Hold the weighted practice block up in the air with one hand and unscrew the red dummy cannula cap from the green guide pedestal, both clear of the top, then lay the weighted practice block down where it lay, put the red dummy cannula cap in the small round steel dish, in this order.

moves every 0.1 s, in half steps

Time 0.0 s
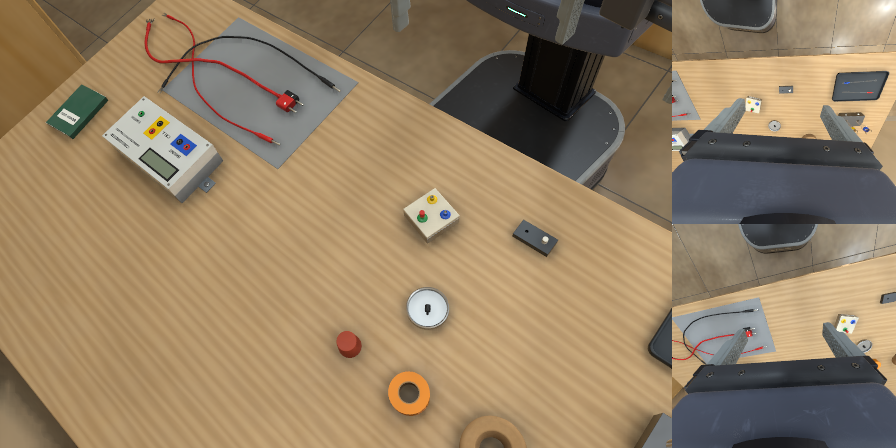C563 R489628392500600500568500426110e498546466 L551611340500600500568500426110e608542394

R501498502500500500497 L501498502500500500495
R503504489494492501500 L496504497500508500500
R507512469486480503494 L488512490500522500490
R508518455481472503500 L483518484500532500500
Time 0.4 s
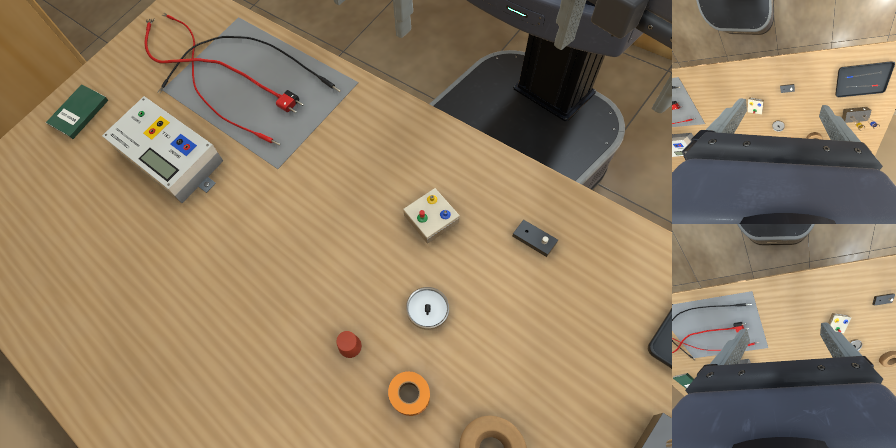C563 R489629389499600496572497431104e498546466 L550612339500600500562500422107e606542393

R510520450479470502500 L481518481500536500488
R512520449477470503500 L482518482500534500500
R512520449477468503495 L480518483500534500495
R511518447477468503500 L482518482498534501500
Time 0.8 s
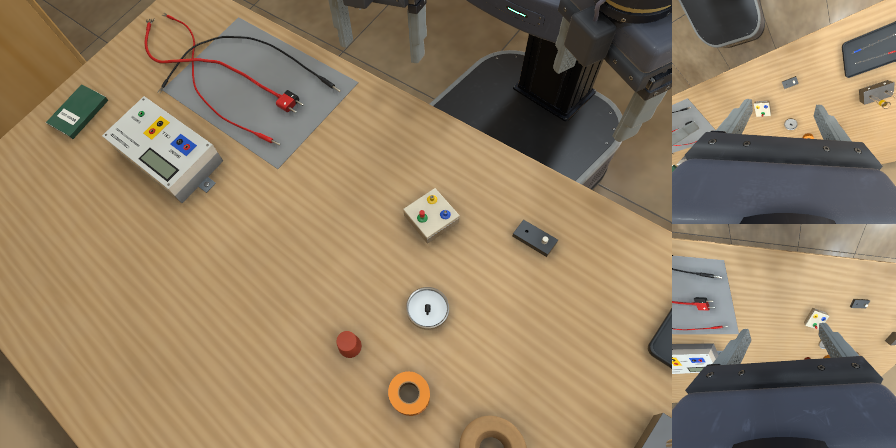C563 R492635376501598478588489453099e496549462 L545617334500600501537501407090e602543388

R511516447477470503497 L482518482498534501495
R512518449477470503500 L482518482500536500500
R513518451477468503496 L480518483500534500495
R511520452477468503500 L482520482500534500500
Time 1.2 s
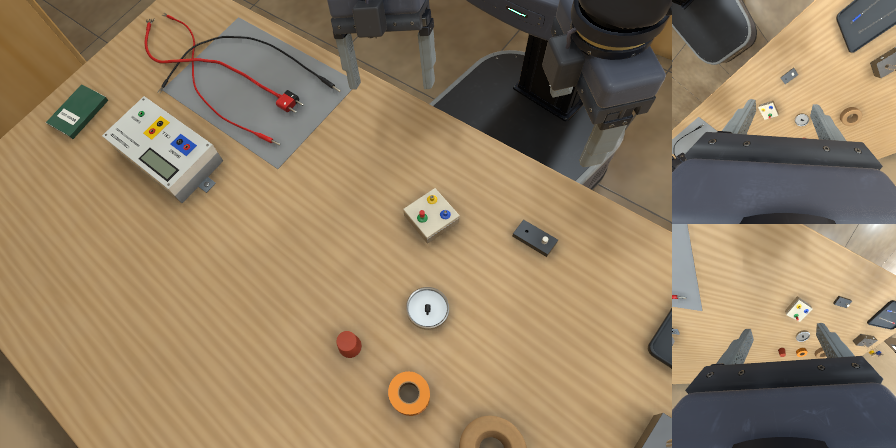C563 R495639364506593463596485477092e492552458 L541621330500600501512501401080e597545383

R512520453479470502496 L482518482498534501495
R514522452477470503500 L482518482498534501500
R512524453477470503497 L480518483500534500495
R512526458477470503500 L482518482500534500500
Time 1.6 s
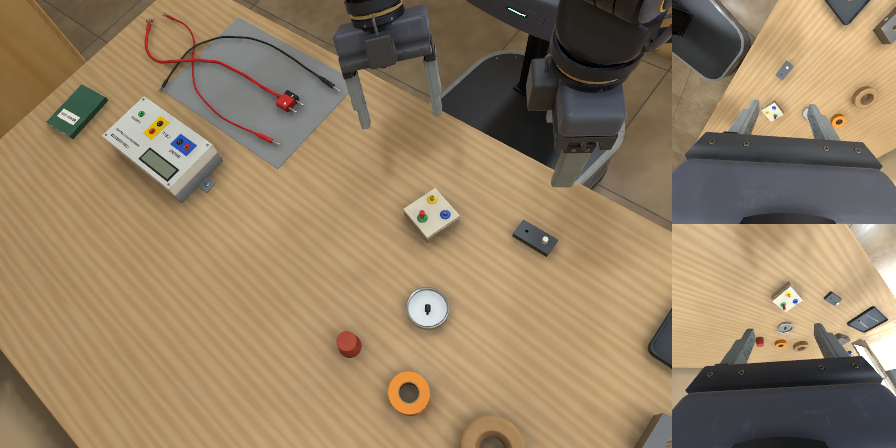C563 R497644354514586451599485502085e486558454 L537626326500600501486501401070e593548378

R512530458477468503500 L482520482500534500495
R512532462479468502500 L482516482498534501500
R512536467479470502497 L480516483498534501495
R509538475477470503500 L482518482500534500500
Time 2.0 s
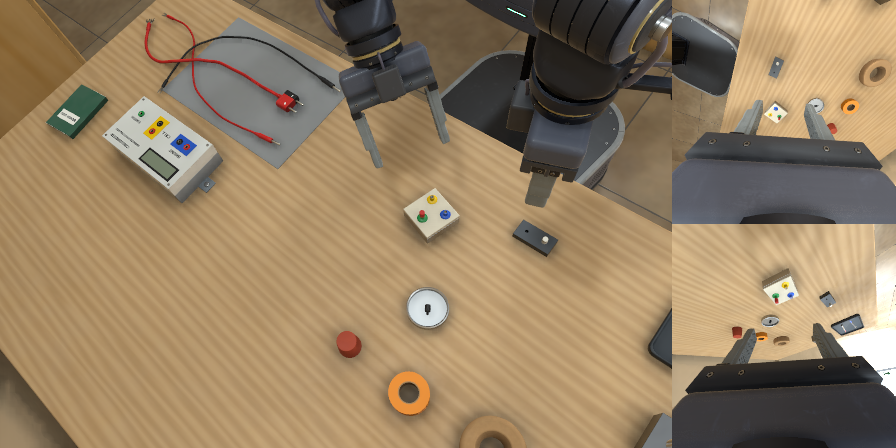C563 R500652345525578442596489527082e476569449 L533630321500600500461500408060e590551373

R510542479477468503500 L483520484500534500495
R506544486477470503500 L481518485500534500500
R507546492477470503500 L480516483498534501497
R504544498481476503500 L485516483498532501500
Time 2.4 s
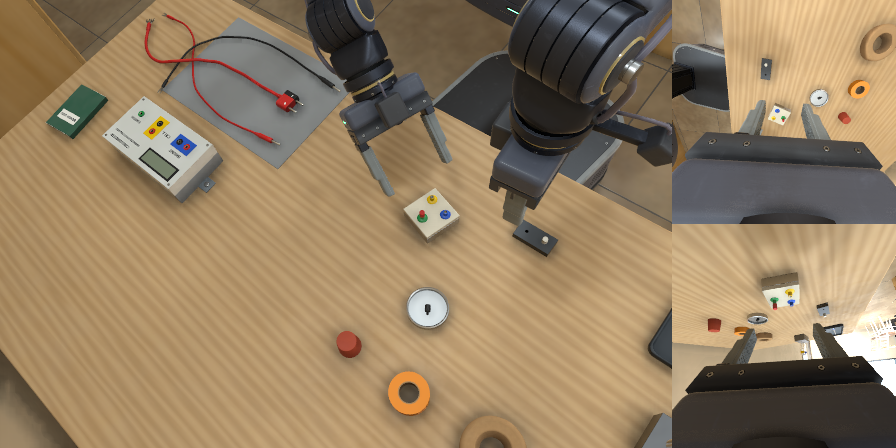C563 R501662342537568437587498549082e464586448 L529634317500600500439500421052e586555368

R503536501489484501497 L485514485500528500500
R504524503494492501497 L488512490500522500500
R502514504498496501497 L493506495500514500500
R500506504500500500497 L497502499
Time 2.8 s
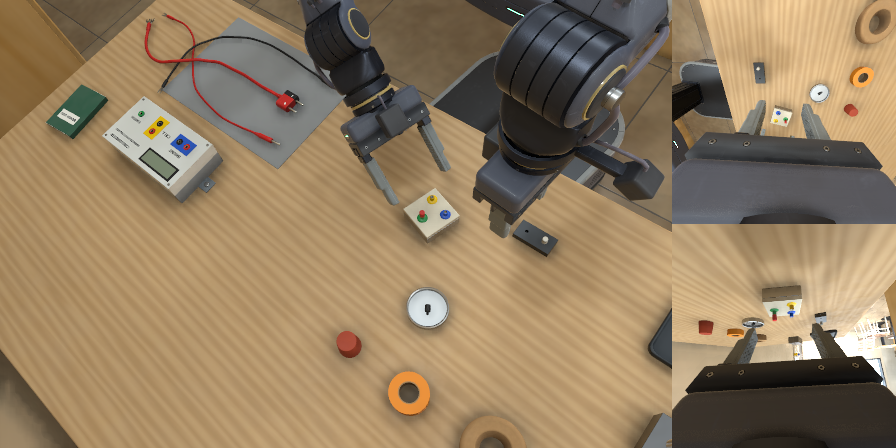C563 R502667342540566437584500554079e460594448 L527636314500600500428501430052e584558365

hold
R501498502 L501498502498500501500
hold
hold
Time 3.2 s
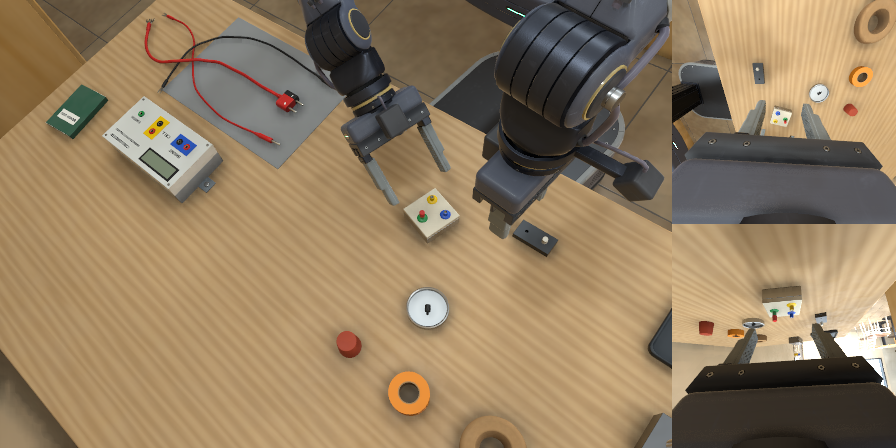C563 R502667342540566437585500553079e460594448 L527637314500600500428500430052e584558365

hold
hold
hold
R500498504 L500496504
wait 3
R504516498500498500497 L502498504500536500500
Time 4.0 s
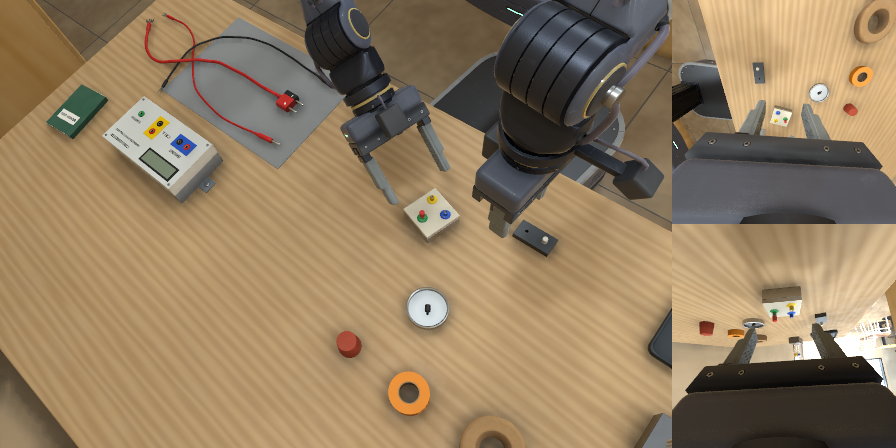C563 R501667343540566437585500553079e460594448 L527636315500600500428500430052e584557365

R508538494 L502498504500574500500
R509556491 L501498502500590500500
R511558490498500501493 L499498503500584500500
R507542492 L499498503500552500500
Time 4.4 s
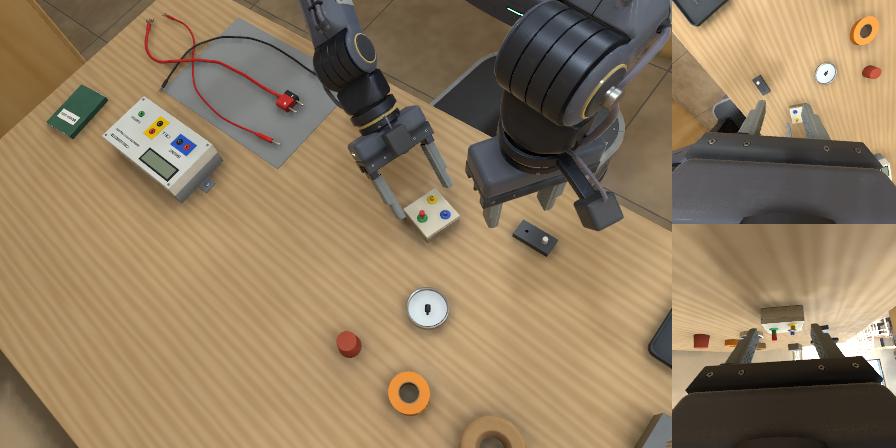C563 R503677340540566437584500554072e460602444 L527636315500600500402500480052e586559363

R505524497 L499498503500520500500
R500508500
hold
hold
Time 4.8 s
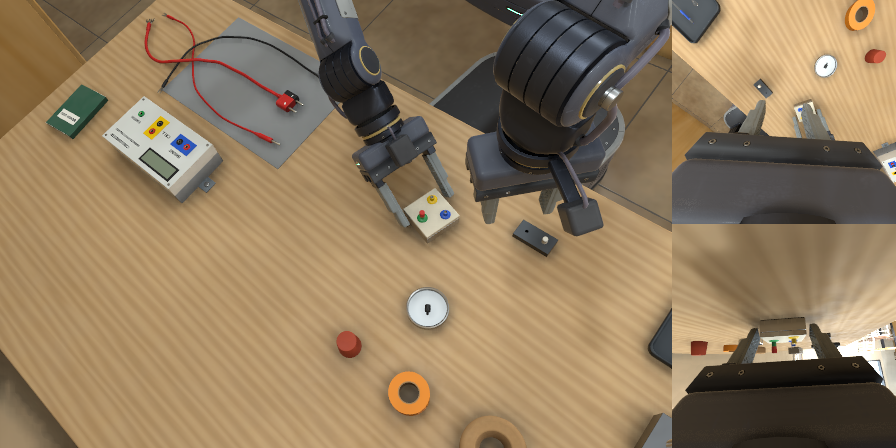C563 R504681340540566437584501554072e460605443 L527636315500600500401500489052e586559363

R501498502499500498460
R501498502499500498460
R499500503500500500460
L502498504
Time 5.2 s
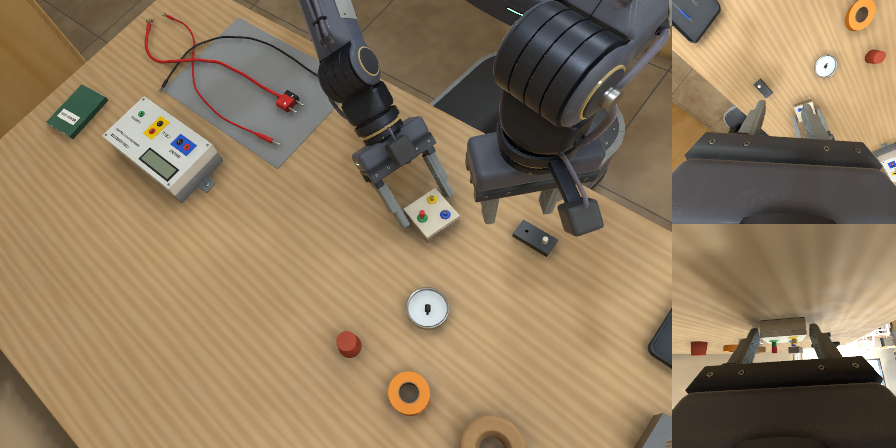C563 R504681340541566437584500554067e460605443 L527636315500600500401500489052e586559363

R501498502500500500460
R501498502500500500490
R501498502500500500490
R501498502500500500490
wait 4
R501484502 L487500514500514500496
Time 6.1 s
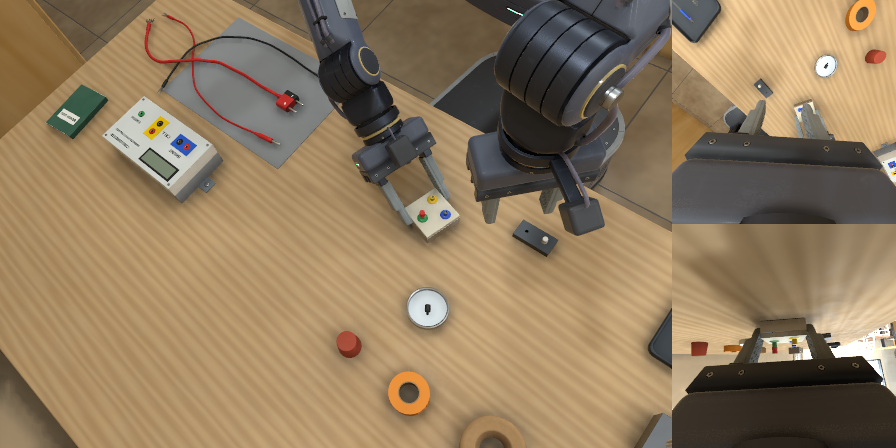C563 R504681340541566437584500554060e460605443 L527636315500600500401500489052e586559363

R501470502 L473504525500528500494
R501452502 L465504532500536500500
R499438503 L464504535501538502496
R499432503 L464504535500538500500
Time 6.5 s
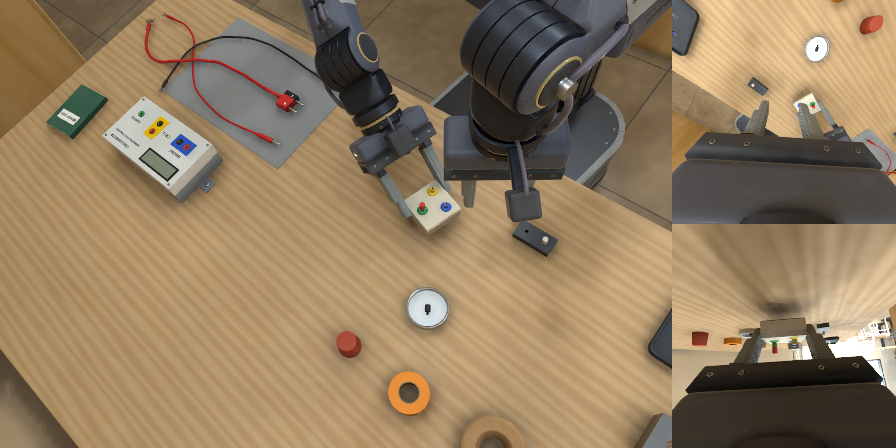C563 R504673340540567437584500554060e461599444 L520637320500600500401500513043e584560363

R501434502 L463506533500538500500
R502442504 L463506533500538500500
R501452502 L465506532500536500494
R499470503 L465504532498536501500
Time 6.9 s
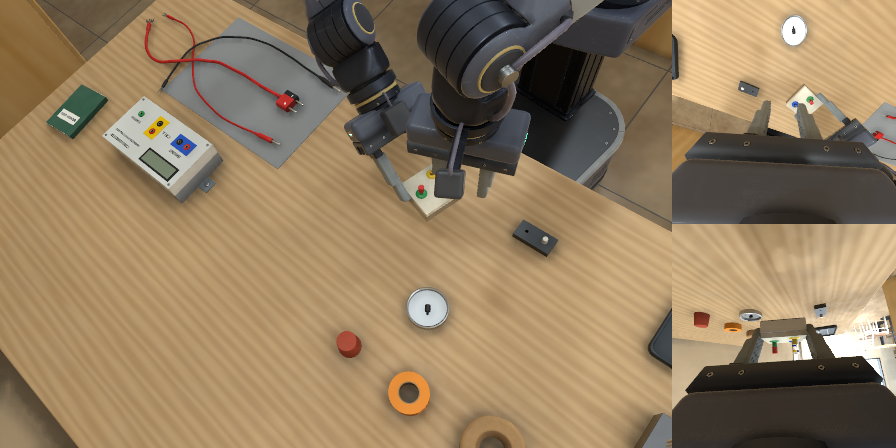C563 R504661340540567437584500554060e462591447 L512639326500600500408500539037e580561362

R501482502 L463506533499538503497
L463510533501538502500
R501494502 L466514531500536500500
L472518528500534500500
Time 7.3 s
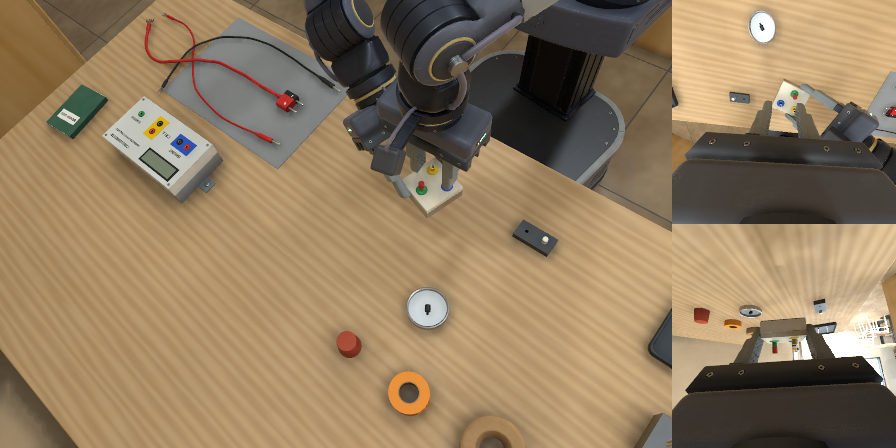C563 R504660340540567437584500554060e463590447 L504642333500600500422500563034e575563361

L478520523500532500496
R499496503497500499500 L487522514500524500500
L495520507500516500500
L499514503500508500500
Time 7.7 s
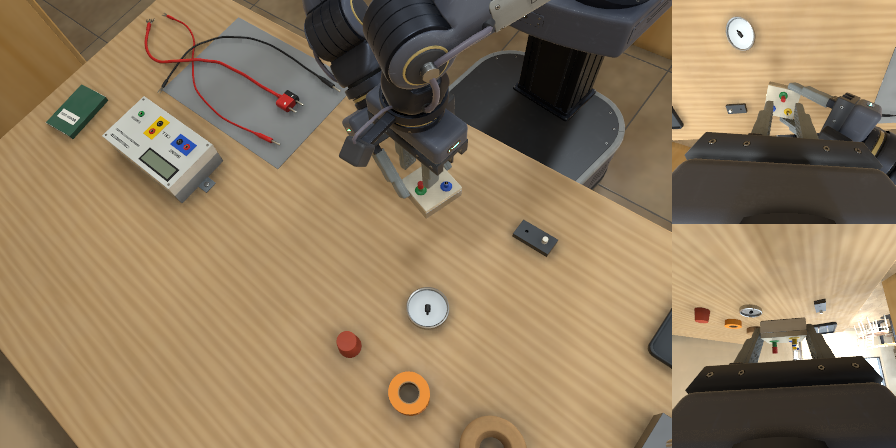C563 R503660340541566437584500554060e462591447 L501646336500600500435500576030e573566360

L501506502
hold
hold
hold
L502508504498500501493
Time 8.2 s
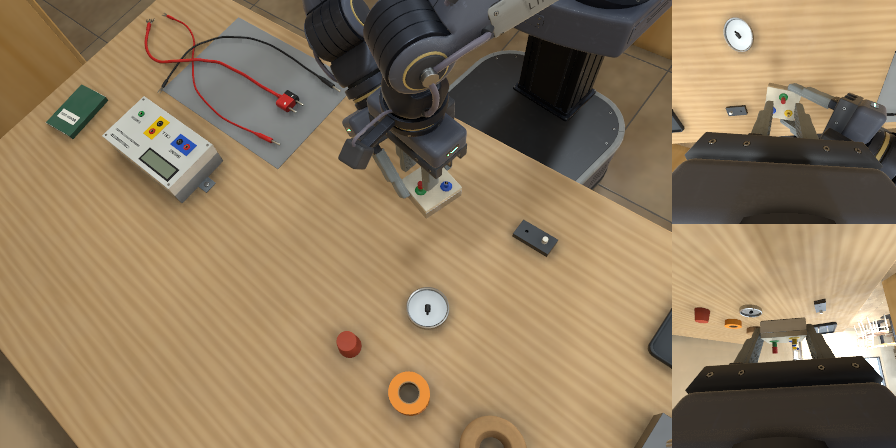C563 R504660340541566437584500554060e462591447 L501647335500600501436500577030e572566359

L502518504498500501487
L501526502
L501526502500500500493
L501518502
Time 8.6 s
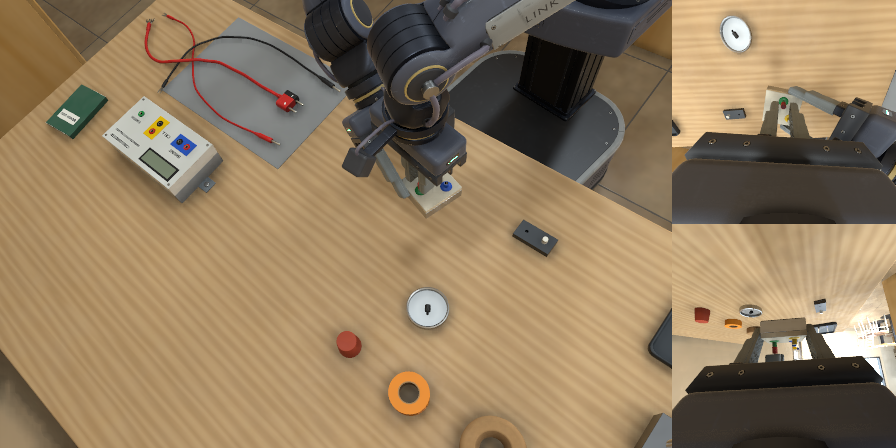C563 R503660340541566437584500554060e462591447 L501652335500600500436500577015e572568358

L501510502
hold
hold
L501498502500500500485
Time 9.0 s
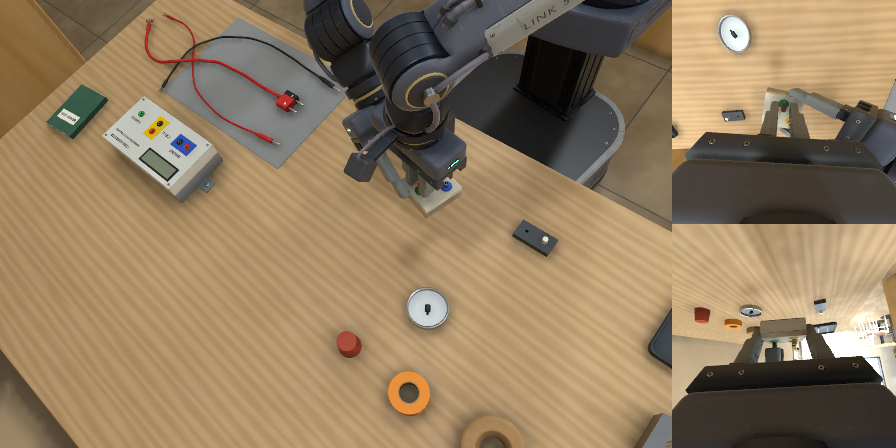C563 R504660340541566437584500554060e462591447 L501654335500600500436500577015e572568358

hold
hold
hold
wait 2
L502498504498454501500
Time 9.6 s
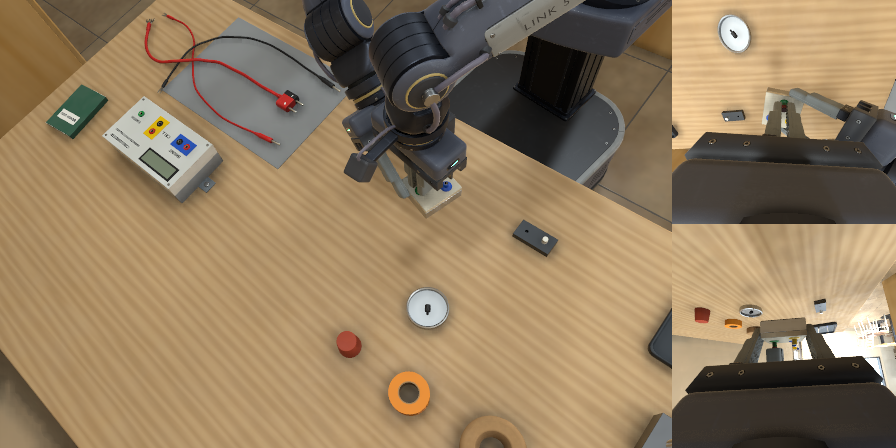C563 R503660340541566437584500554060e462591447 L501654335500600500434500575007e572568358

L502498504498406501500
L499498503500388500500
L499498503500390500500
L501498502500386500500
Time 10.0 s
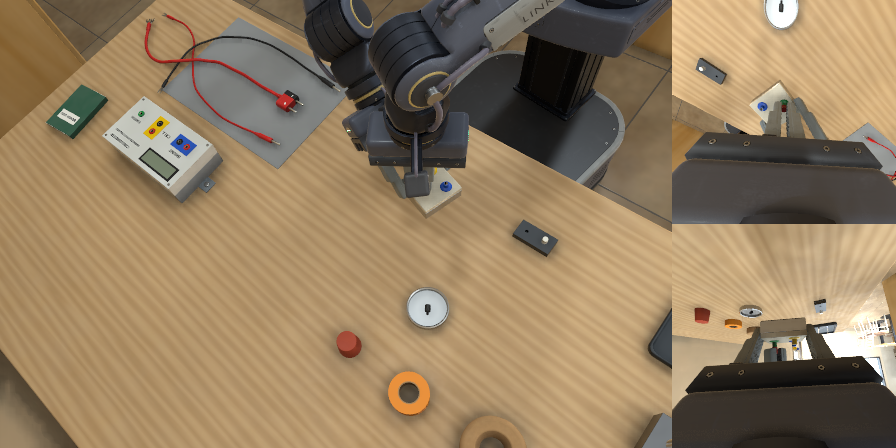C563 R503660340541566437584500554060e462591447 L501654335500600500401500514007e569565362

L502498504500386500500
L502498504499386498500
L501498502499386498500
L501498502500386500500
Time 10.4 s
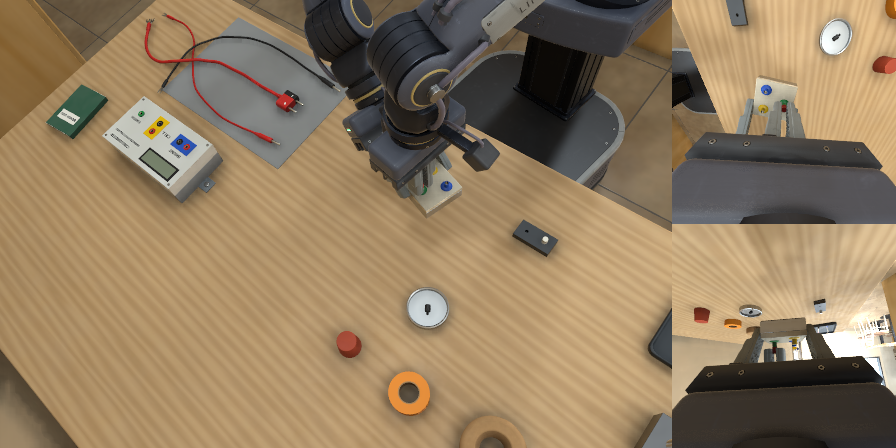C563 R504660340541566437584500554060e462591447 L501654335500600500431500428007e566562366

L501498502500388500500
L502498504499386498500
L502498504499386498500
L502498504500388500500
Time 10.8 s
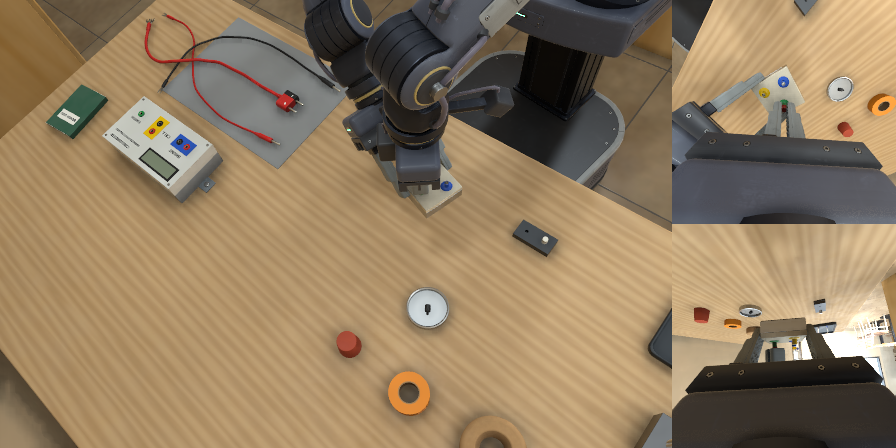C563 R504660340541566437584500554060e462591447 L501654335500600500508500400007e562560370

L502498504500388500500
L502498504500388500500
L502498504500386500500
L502498504500388500500
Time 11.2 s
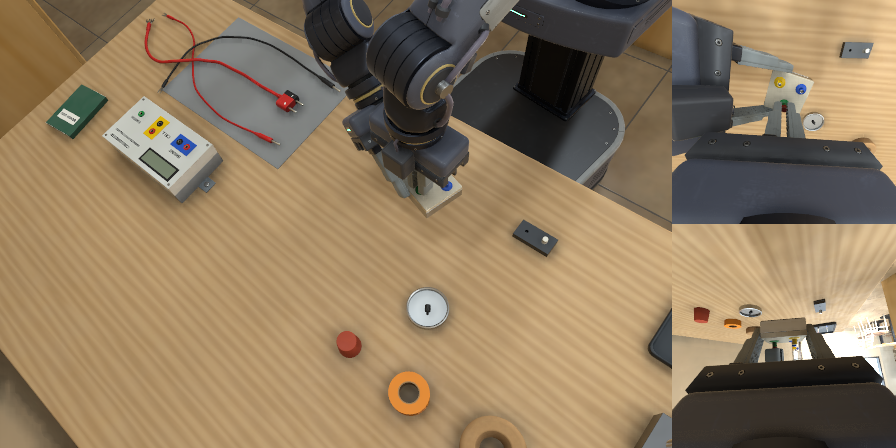C563 R504660340541566437584500554060e462591447 L501654335499600500572500430007e559558375

L502498504500386500500
L502498504500386500500
L502498504502386499500
L502498504502388499500
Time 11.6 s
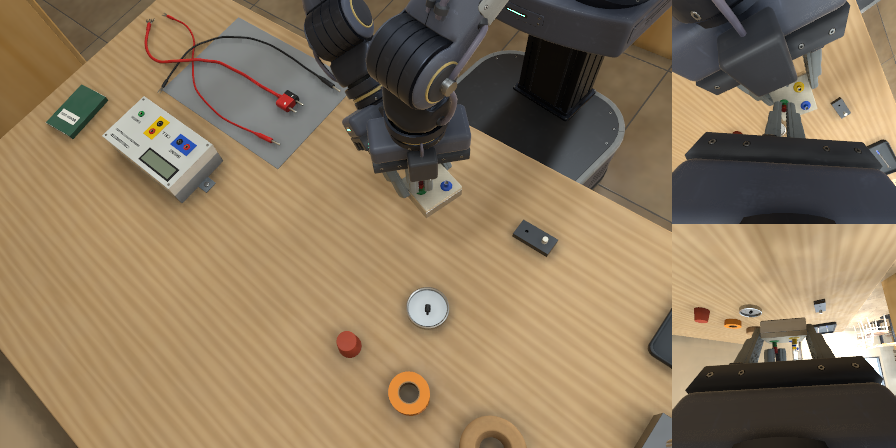C563 R504660340541566437584500554060e462591447 L501654335500600500598500518007e554557380

L502498504499388498500
L502498504499388498500
L500498504500386500500
R501496502 L501498502500386500500
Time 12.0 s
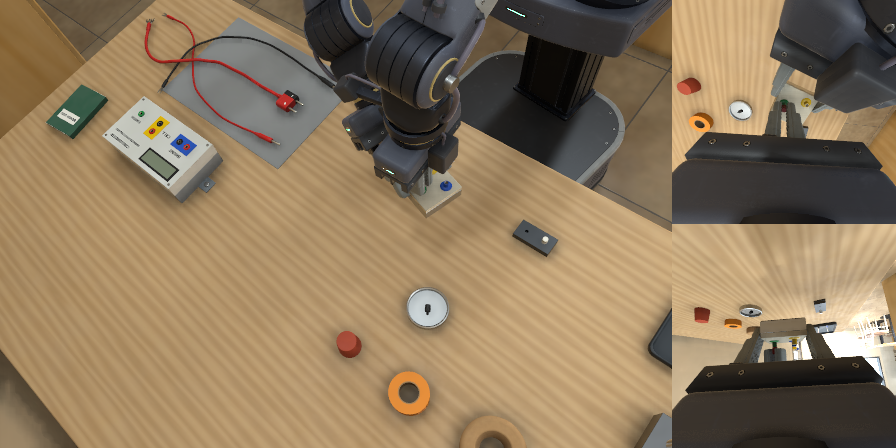C563 R503660340541566437584500554060e462591447 L501654335500600500552500585007e549558386

L501498502500392500510
L501498502498424501508
L502498504498458501500
L501498502500482500500
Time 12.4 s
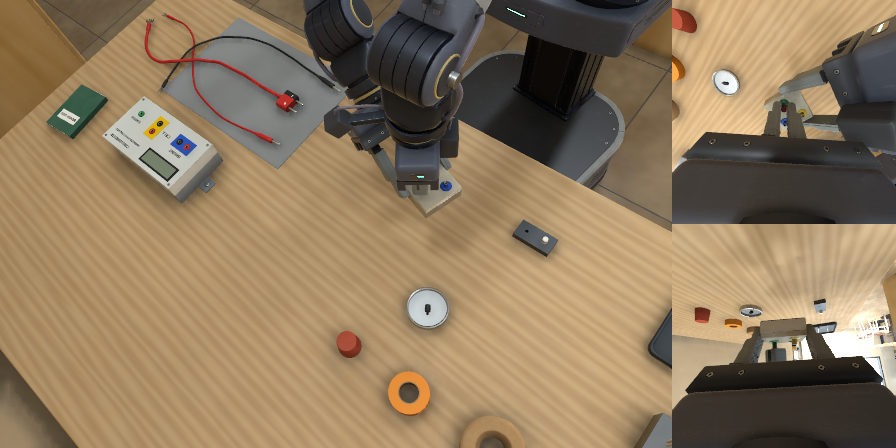C563 R503660340541566437584500554060e462591447 L501654336499600500506500600015e545558390

L501498502
hold
hold
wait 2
L501498502500544500500
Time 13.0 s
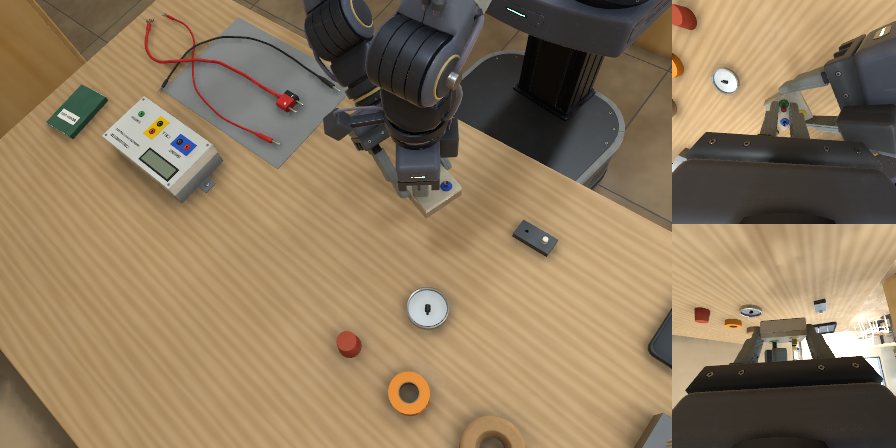C563 R504660340541566437584500554060e462591447 L501654335500600500505500600015e545558390

L501498502500586500500
L501498502500602500500
L501498502500608500500
L501498502500606500500
